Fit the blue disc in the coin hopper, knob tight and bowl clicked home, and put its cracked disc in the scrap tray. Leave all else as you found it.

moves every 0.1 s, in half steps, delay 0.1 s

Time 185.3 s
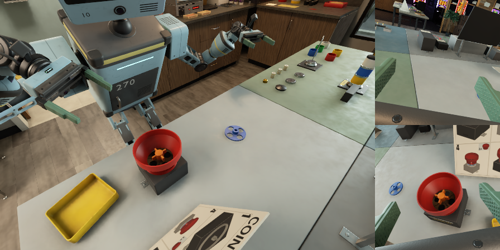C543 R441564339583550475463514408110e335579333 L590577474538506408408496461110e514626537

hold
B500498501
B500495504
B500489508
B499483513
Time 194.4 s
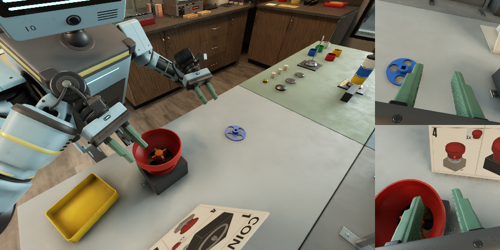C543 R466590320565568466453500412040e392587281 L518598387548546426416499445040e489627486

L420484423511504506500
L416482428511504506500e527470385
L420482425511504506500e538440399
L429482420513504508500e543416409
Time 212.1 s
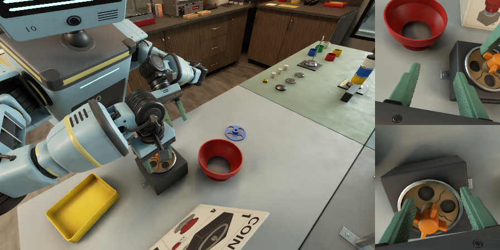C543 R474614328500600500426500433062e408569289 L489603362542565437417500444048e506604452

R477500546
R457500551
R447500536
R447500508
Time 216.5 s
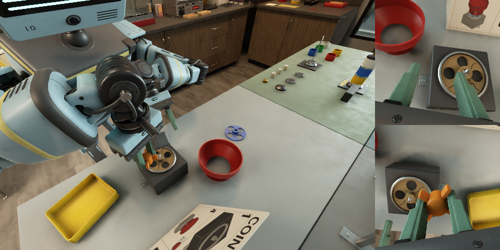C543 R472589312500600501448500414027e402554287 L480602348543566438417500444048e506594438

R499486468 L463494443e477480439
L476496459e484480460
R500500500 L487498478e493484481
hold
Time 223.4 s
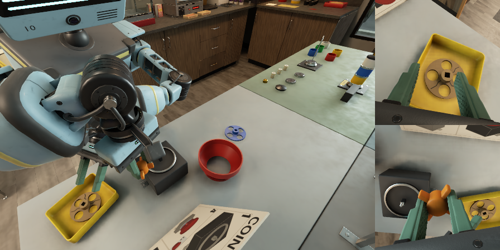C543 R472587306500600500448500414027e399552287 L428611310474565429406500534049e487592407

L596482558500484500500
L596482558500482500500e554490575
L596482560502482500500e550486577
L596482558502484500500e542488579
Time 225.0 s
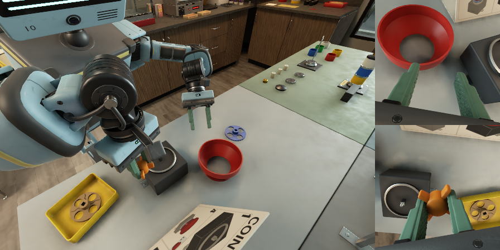C543 R472587306500600500448500414027e399552287 L511608362512565425401500484049e510590476

L596524560500484500500e488494556
L594526561502484500500
L592524559500482500500
L587522556500484500500
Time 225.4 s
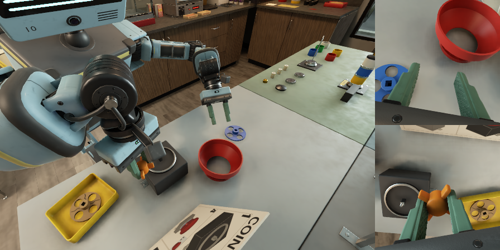C543 R472587306500600500448500414027e400552287 L531614375521565427404500472049e507590489

L574518548500486500500
L554514534500490500500
L529508518
hold
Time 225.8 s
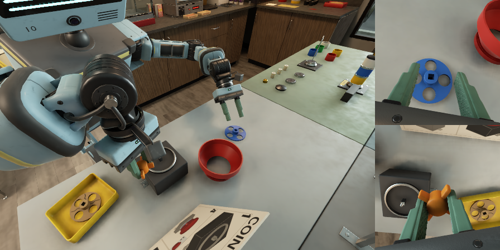C543 R472587306500600500448500414027e400552287 L546617384527565429407500464049e505590495

hold
hold
hold
L504522485
L508546473500498500500
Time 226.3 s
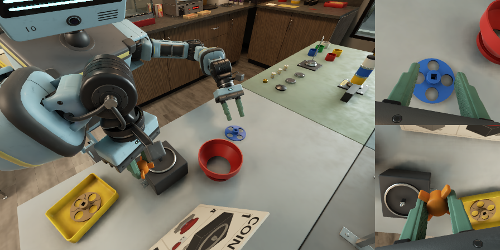C543 R472587306500600500448500414027e400552287 L546617384528565429407500464049e505590495

L508556473
L508550483e500516486
L503544493e499510492
L500532498
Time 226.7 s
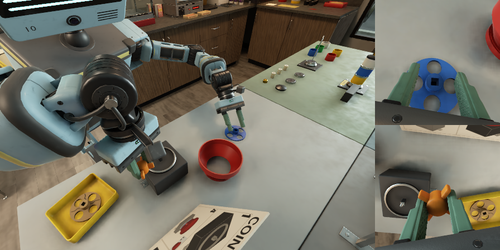C543 R472587306500600500448500414027e400552287 L548629379528565430407499463049e505595490

L500520500
hold
hold
L500498500500500500460
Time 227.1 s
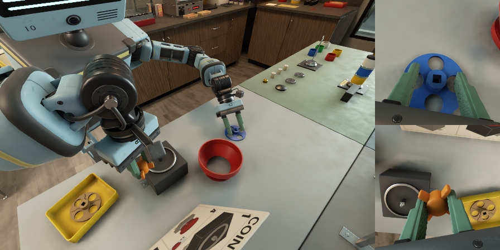C543 R472587306500600500448500414027e400552287 L548632378528565429407500463049e505596490

L500498500500500500460
L500500500500500500460
L500500500500500500472
hold
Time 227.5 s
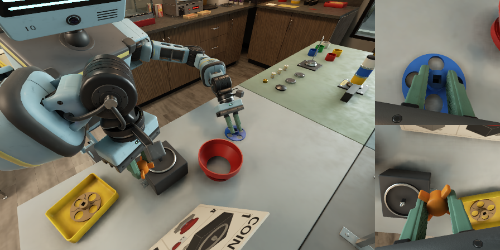C543 R472587306500600500448500414027e400552287 L548632378528565429407500463024e505596490

hold
L489468494
L478436487
L464416477500498500500
L448418465500496500500
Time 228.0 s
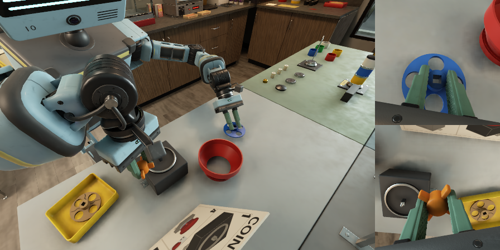C543 R472587306500600500448500414027e400552287 L545623377528565430407500462024e506594489

L433432455502494500500
L420452449502492500500e515488451
L413466444500490500500e514496443
L411474443500490500500e512500429
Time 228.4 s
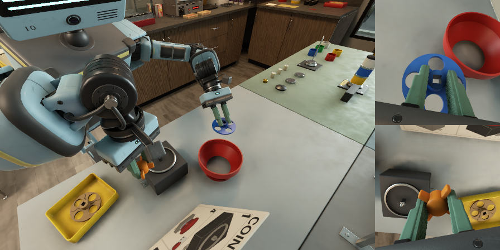C543 R472587306500600500448500414027e400552287 L529610367532565431409500458024e509591482

L411478443500490500500e510502418
L411478443500488498500e507498410
L409480443500488500500
L409476443500490500500
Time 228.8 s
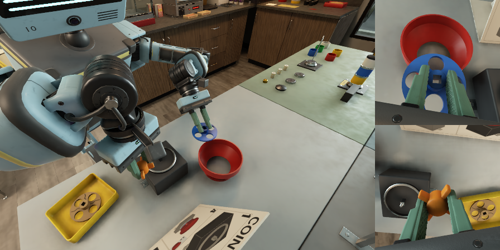C543 R472587306500600500448500414027e400552287 L510605355538565434413500450024e511591465

L409484443500490500500
L409490443500492498500
L406500441e473494399
L411508445500498500500e465494404
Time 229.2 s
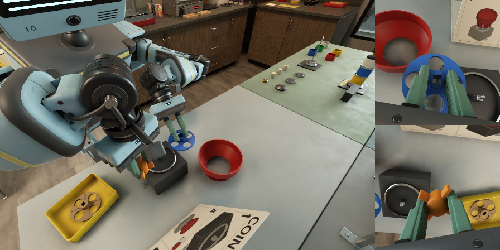C543 R472587306500600500448500414027e400552287 L490602343542565437417500445024e508590442

L424512453
L442512464
L469508482
L491504495500500500500
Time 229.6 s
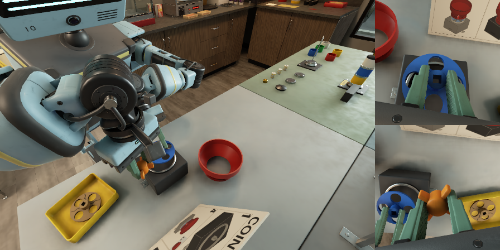C543 R471587306500600500448500414027e400552287 L475605333542565437417500444024e501590425

hold
L500500500
hold
L500508500
L500518500
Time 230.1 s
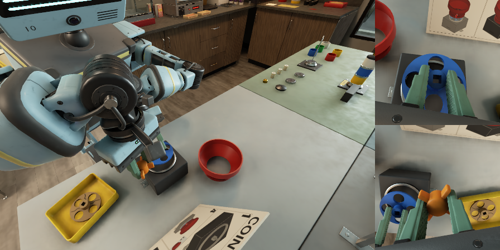C543 R472587306500600500448500414027e400552287 L475605333542565437417500444024e500590424

L500522500
L500520500
L500520500
L500522500
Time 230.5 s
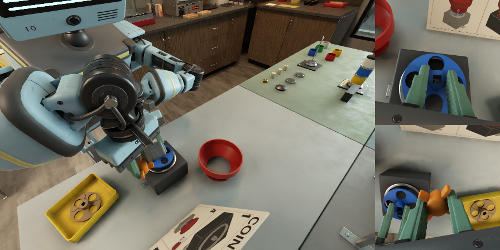C543 R472587306500600500448500414027e400552287 L475609333543565437417500444024e500593425

L500526500
L500528500
L500518500
L500506500
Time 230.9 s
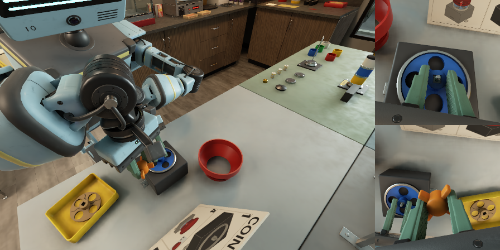C543 R472587306500600500448500414027e400552287 L475615333543565437417500444024e500596426

hold
hold
L498502500502500500520
hold
L500500500
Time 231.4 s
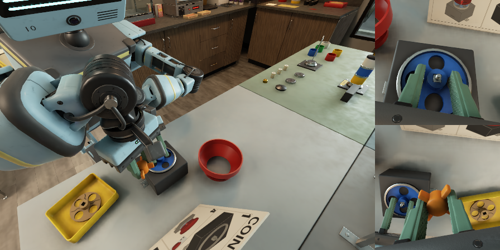C543 R472587306500600500448500414027e400552287 L474615333542566437417500444041e500596426

hold
L498484502
L495454507
L496432513500500500496
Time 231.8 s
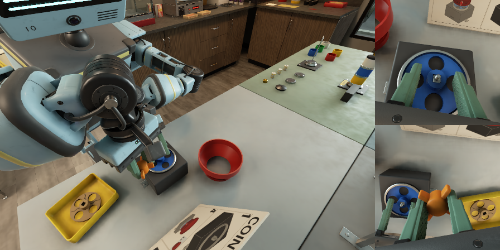C543 R472587306500600500448500414027e400552287 L474613334542565437417500444044e500596426

L502422516
L531440520e519462519
L570472522
R502506512 L599500524
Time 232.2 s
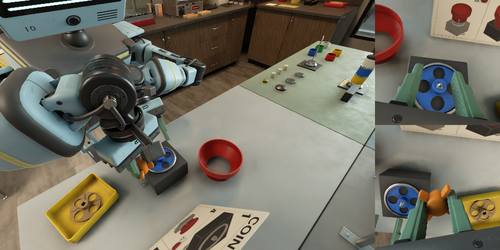C543 R471587306500600500448500414027e400552287 L478599337542565437417500444040e502588426

R503518534 L609510524498500500500
R504530556 L609514524
R504538570 L607512524
R504542580e526510512 L609514524
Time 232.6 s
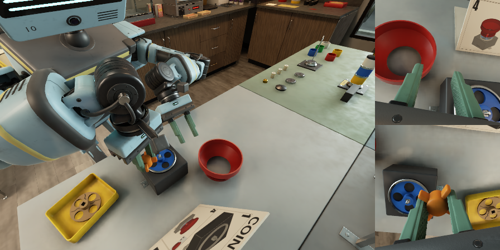C543 R472591314500600500448500414027e401554287 L501601342542565437417500444040e508589442

R504544582e526508514 L609514524500502500500
R505546576 L607512524
R504552564 L605514525
R503550546 L590510521498500498500
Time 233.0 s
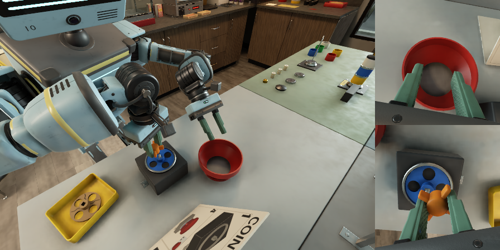C543 R473601331500600500448500414027e407556290 L525604348542565437417500445040e510590455

R502548524 L569508514
R500536510 L542504508
R498518502 L517502504
L502500502
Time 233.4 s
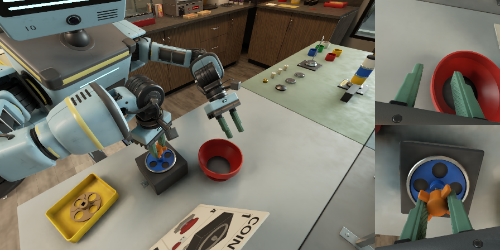C543 R473610336500600500448500414027e410561291 L537605350542564436417500445040e511590460

hold
L500500500
R502504498
R502512498
R502520498
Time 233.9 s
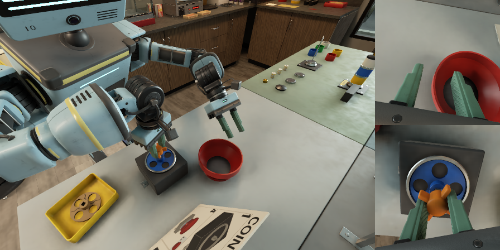C543 R473610336500600500448500414027e410561291 L538605350542564436417500445040e511590460

R500524500
R500518500500524500500e498500498
R502512500500568500500e500496500
R502504500500600500500e498492500 Le502492502
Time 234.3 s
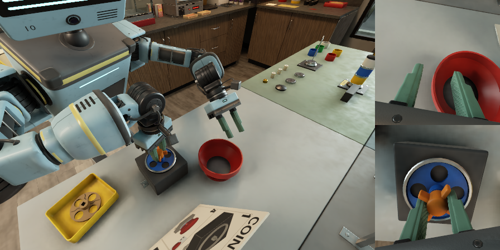C543 R473614336500600500443500418027e410563291 L537605350542564436417500445040e511590460

R502504500500612500500
R502504500500588500500
R502504500500544500500
hold
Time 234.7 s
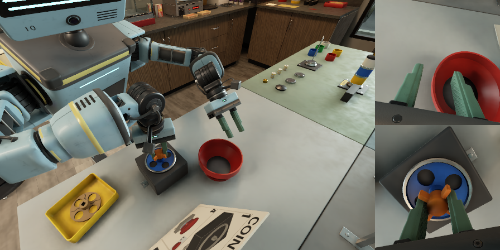C543 R473614336500600500403500475027e410562291 L537605350542564436417500445040e511589460

hold
R502504500500500498535
hold
hold
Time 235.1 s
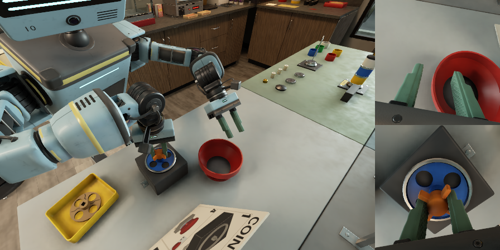C543 R473614336500600500402500480031e410562291 L537605350542564436417500445040e511589460

R500500500
hold
hold
hold
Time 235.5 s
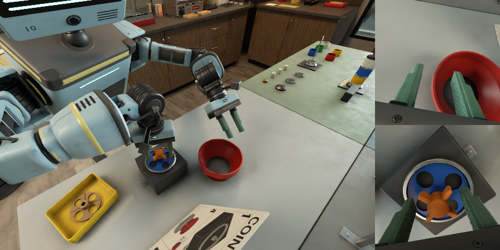C543 R473615336500600500402500480062e410562291 L537605350542564436417500445040e511589460

R490498498
R481496493
R484496472500496500500e478496485
R489498451500492502500e471494482
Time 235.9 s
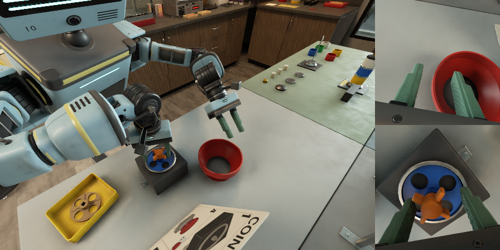C543 R471614334500600500402500480062e408562290 L537605350542564436417500445040e511589460

R478500451500490502500
R461500467500490500500
R452502489500490500500
R455500509500490500500
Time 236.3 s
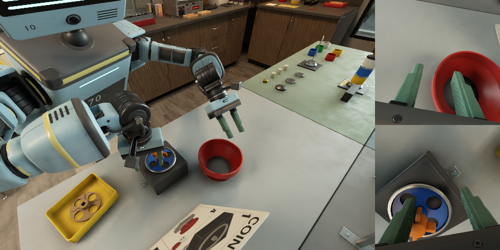C543 R465614326500600500404500473062e401562285 L538605350542564436417500445040e511589460

R465500538500490500500
R474500558500490500500
R495500559500490500500
R517500546500490502500
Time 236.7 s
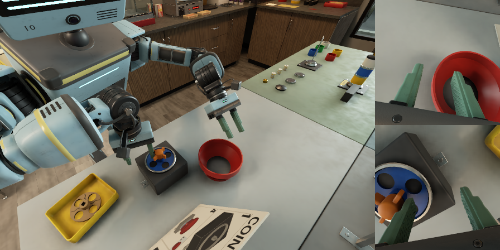C543 R458614334500600500406500466062e398562284 L537605350542564436417500445040e511589460

R539500529500492502500e542492524
R550500513500490500500
R551500486500490500500
R545498463502490498500
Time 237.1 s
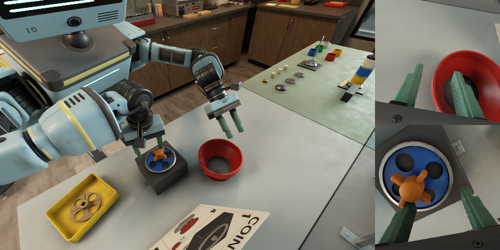C543 R466614339500600500409499459061e407561289 L537605350542564436417500445040e511590460

R530500445500492498500
R515500437500492498500
R492500445500490500500
R470500460500490500500e462498477
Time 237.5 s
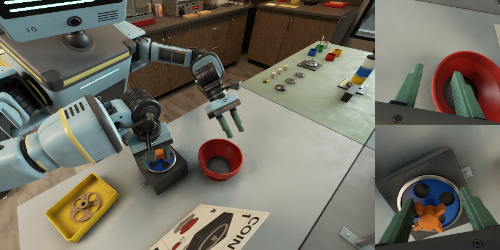C543 R472614328500600500412500453062e406563288 L537605350542564436417500445040e511590460

R456500478500490500500
R453500497500492500500
R455500527498492500500
R461500550498490500500
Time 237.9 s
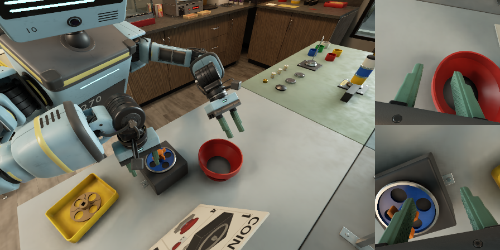C543 R463614325500600500415500447062e398563284 L537605350542564436417500445040e511590460

R482500555500490500500
R505500548500490502500
R530500538500490502500e540494522
R544500526502490500500e542496526
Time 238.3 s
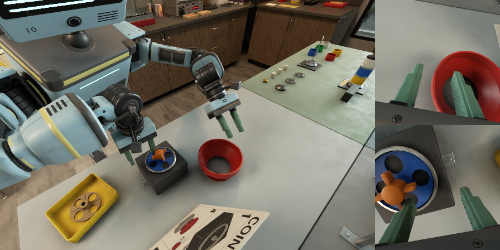C543 R461614335500600499419499441061e401562285 L537605350542564436417500445040e511590460

R553500500502490500500e531500520
R551502474500490500500e520500513
R544500455500490500500e507500505
R530500445500490498500e493506495
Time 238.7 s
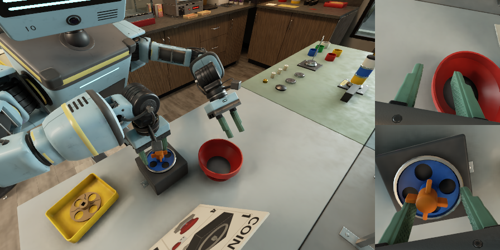C543 R471614334499600500424500435062e408562289 L537605350542564436417500445040e511589460

R506500445500492498500
R479502453500492500500
R463500467500490500500
R456500486498490500500
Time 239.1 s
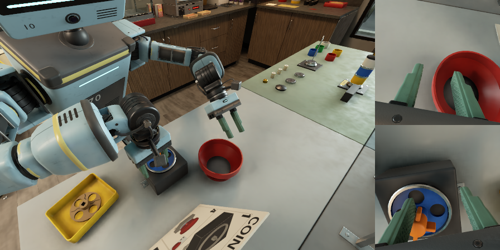C543 R471614323500600501429500430062e404563287 L538605350542564436417500445040e511589461

R450500516498490500500
R449500540500490500500
R469500549500490500500e502494502
R495500547500490500500e520490511
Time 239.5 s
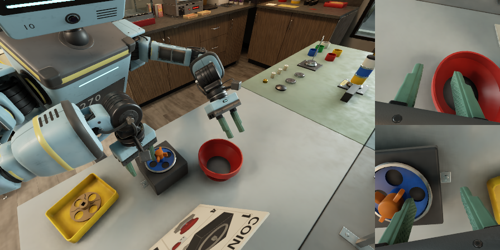C543 R461614328500600500434500425062e397564283 L537605350542564436417500445040e511589460

R521498543500490502500
R538498535502490502500
R550500513502490500500
R557500489500490498500
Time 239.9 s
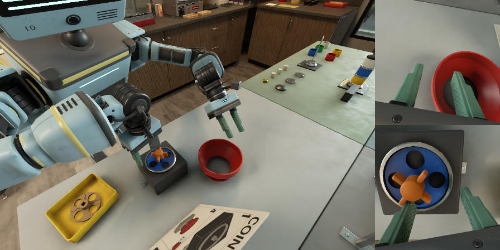C543 R466614335499600500440500420061e404562287 L537605350542564436417500445040e511589460

R554500468500492498500
R544500459500492500500
R526500470
R508500489
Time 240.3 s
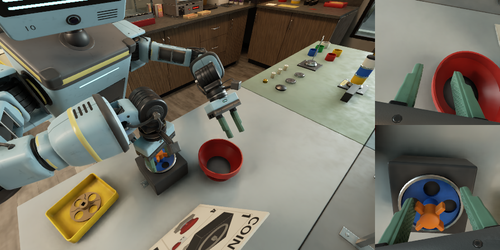C543 R476614329499600500445500416062e409564290 L537605350542564436417500445040e511589460

hold
hold
R491500477500496500500
R482500458500492500500e466494479
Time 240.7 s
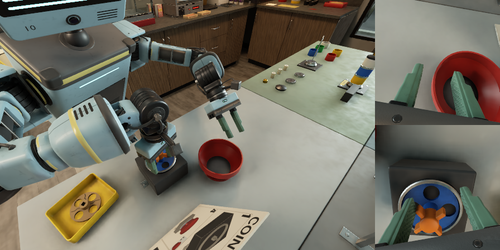C543 R476614328500600500445500416062e409564290 L537605350542564436417500445040e511589460

R469500458500490500500
R462500473500490500500
R448502502500490500500
R441500525500490500500
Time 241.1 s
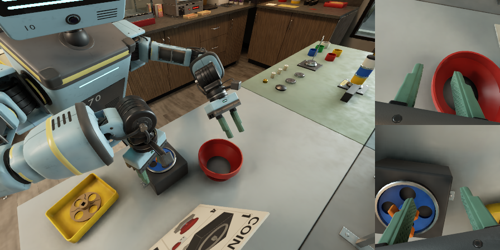C543 R469614321500600500451500413062e402563286 L537605350542564436417500445040e511589460

R457500539500490500500
R482500545500490500500
R509500547500490502500
R531500544500490502500
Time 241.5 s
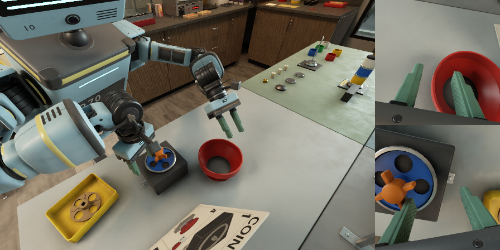C543 R462614329501600500458500409061e399564284 L537605350542564436417500445040e511589460

R554500522500490500500e547492529
R567500502500490500500
R545500505
R513502518
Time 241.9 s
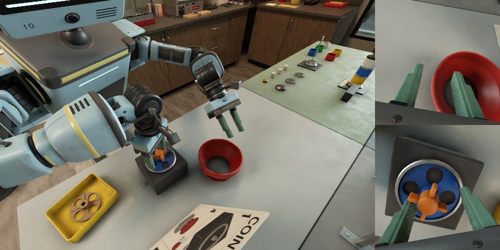C543 R473614333499600500464500407062e408563290 L537605350542564436417500445040e511588460

R496498517
hold
hold
R500500500500500500460
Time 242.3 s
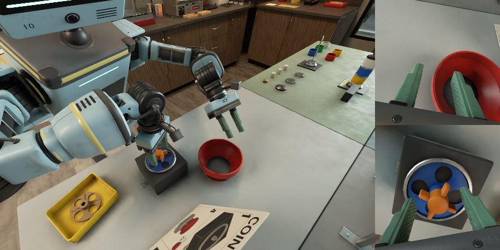C543 R473614336500600500464500407062e411563291 L537605350542564436417500445040e511589460

R500500500500500500460
R500500500500500500460
R500500500500500500460
hold
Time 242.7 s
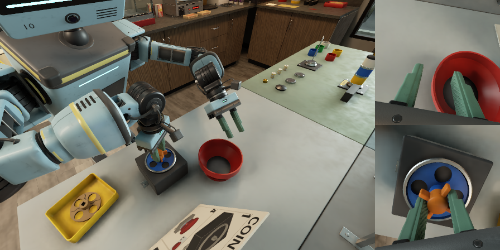C543 R473614336500600500464500407028e410563291 L537605350542564436417500445040e511589460

hold
R500500500502508500500
R502500500502546500500
R502500500500588500500e500494500
